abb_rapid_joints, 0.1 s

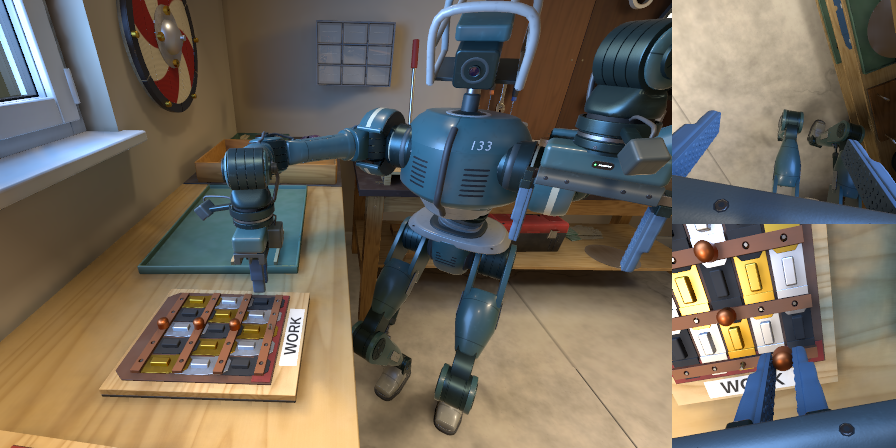R joints 88 29 -76 74 -95 103 97, 554 -175 90, -1 0 -100, -80 -59 1, 17. L joints 143 47 -120 99 -55 96 -135, 415 243 250, 0 0 -100, 0 -100 0, 110. Torso joints 244. Base. Camera 874 202 455, -74 -50 -46, -57 82 2
T_ROB_R: MoveAbsJ [88.5,29.3,-76.1,73.8,-94.5,102.5,97.4], vmax, fine, tool0;
T_ROB_R: g_MoveTo 16.8;
T_ROB_L: MoveAbsJ [142.9,46.6,-119.8,99.2,-54.7,96.4,-134.7], vmax, fine, tool0;
T_ROB_L: g_MoveTo 110.0;
Set_torso [244.0];
Set_base [0.0,0.0,0.0];

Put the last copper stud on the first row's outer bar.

T_ROB_R: MoveAbsJ [88.3,20.9,-77.4,64.4,-96.4,100.2,96.3], vmax, fine, tool0;
T_ROB_R: g_MoveTo 0.1;
